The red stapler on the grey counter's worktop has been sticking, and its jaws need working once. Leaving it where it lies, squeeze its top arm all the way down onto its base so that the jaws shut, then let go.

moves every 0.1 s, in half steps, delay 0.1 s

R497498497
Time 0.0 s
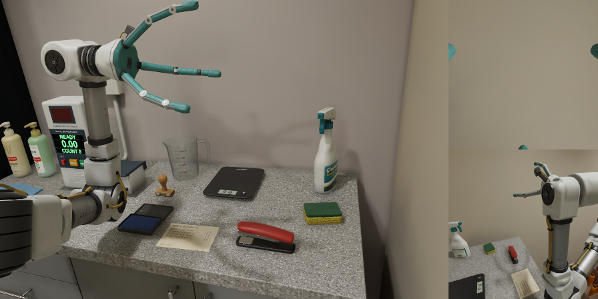C521 R488516399595507469473466410175t500404700i583548700m417548700e414599431

Rt500512505i495498503m505497503
Rt500556515i474488510m524486510
Rt500601510i444472514m554468514
Rt500630484i433467511m564462511
Rt500612462i441471503m556466503
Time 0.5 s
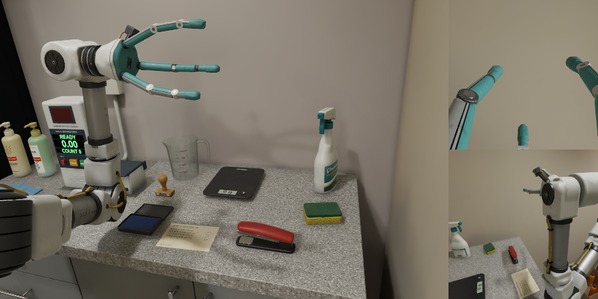C521 R488516399595507469473466410047t500510710i532523714m465519714e414599431

Ri466483498
Rt500523485i489495499m510494499
Ri498499499m503499498
Rt500485510i501498489m500502489
Rt500455520i503496466m498503466
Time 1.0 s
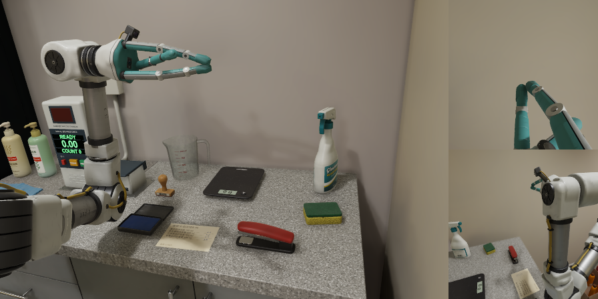C521 R488516399595507469473466410042t500570681i501508711m496499710e414599431

Rt500437519i509498442m493507443
Rt500447510i511500450m490510451
Ri509502471m491509474
Rt500485503i504504491m496506491
Rt500495500i503502494m497502494
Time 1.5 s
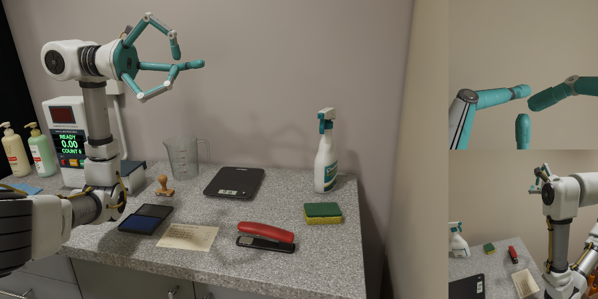C521 R488516399595507469473466410008t500503700i512507651m488507651e414599431

hold
R499504498503496503500t500498500
R498516499510490507500
R500530500519482514500
R500542500523476519500
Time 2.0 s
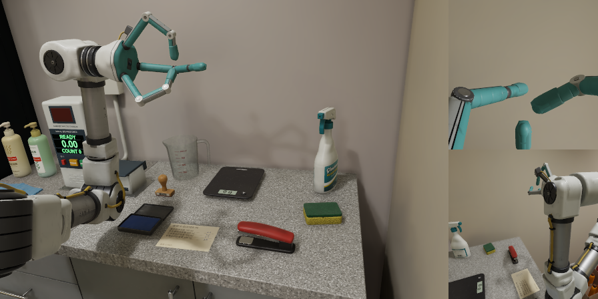C521 R488518399595510472476468408008t500500699i514508646m486508646e413598431

R502552501528474525500
R503558503528472527500
R505560506529472527500
R505562506529474529500
R505564506529474529500
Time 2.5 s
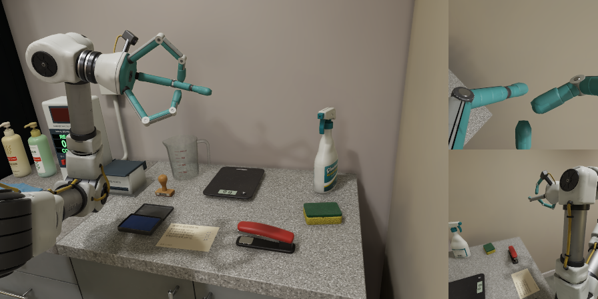C521 R489530401595529493498484401008t500500699i514508646m486508646e403592433

R505566506528476531500
R507570506528476531500
R507572506528476531500
R508578507528476531500e493458508
R510582507526476533500
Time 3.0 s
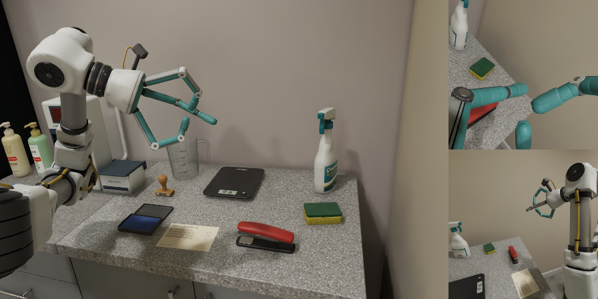C521 R491546405586548517516505401008t500500699i514508646m486508646e396583434

R512588508525478535500
R512592510525478535500
R511600512525480536500
R513608512525480536500e512448510
R514616515523480536500e506436508
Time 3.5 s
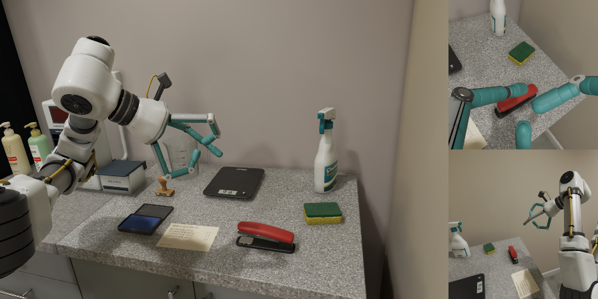C521 R493569409566563540527530409008t500500699i514508646m486508646e398572437

R516624517521480535500e510430509
R513628519518484532500e511430505
R515630519514486529500e520426504
R511620518512490522500e518430501
R508598515508492517500e521438500
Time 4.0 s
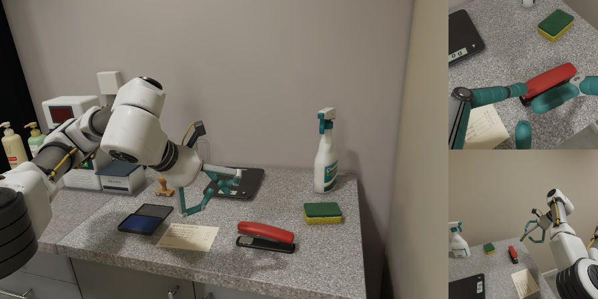C521 R495592414548569555529546416008t500500699i514508646m486508646e400560438

R503568509505494510500e518460501
hold
R498512501
hold
hold
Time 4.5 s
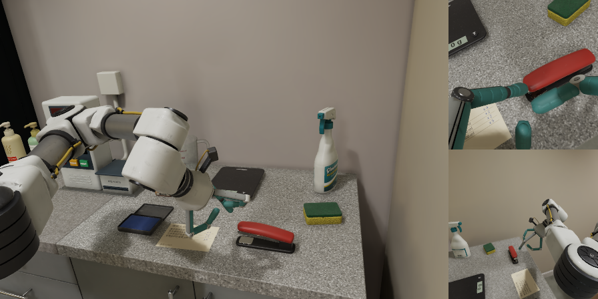C521 R496604416542570559529551419008t500500699i514508646m486508646e403552438

hold
hold
hold
R497496497
R497494495
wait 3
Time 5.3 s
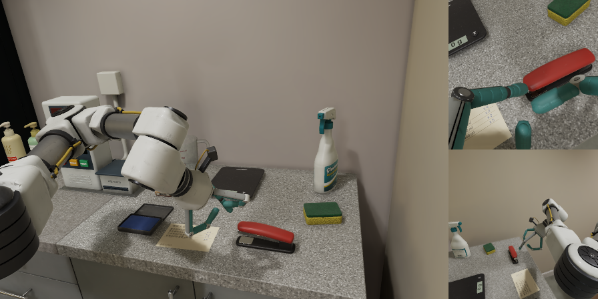C521 R495603416541570558529551419008t500500699i514508646m486508646e403551438

hold
R520510510
R542524521
R557544527
R555556527
R535554516
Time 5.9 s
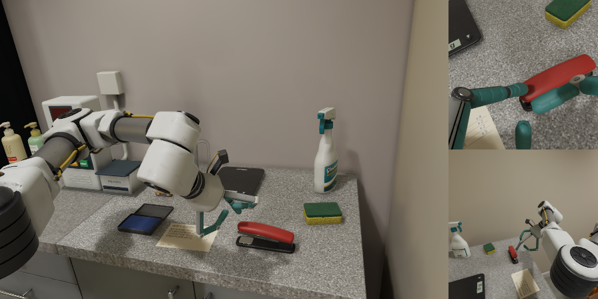C521 R502608419541570558529551419008t500500699i514508646m486508646e406554438

R517546507500502500500
R502534501
R499526498
R495524496
R495524496
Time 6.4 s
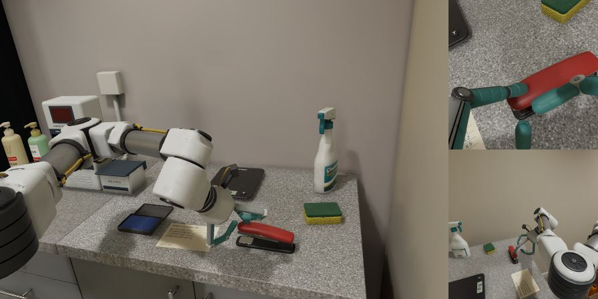C521 R505616421542570558529551419009t500499700i514508646m486508646e409560439

R497526497
R497526497
R499526498t500503500
R499528498t500504499
R498528499t500505499
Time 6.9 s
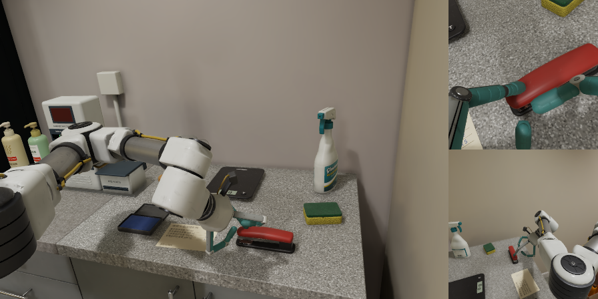C521 R505620420542569559529551419011t500497701i514508646m486508646e409562439

R500528500t500506499
Rt500508499
R499526502t500509498
Rt500511498
Rt500512497
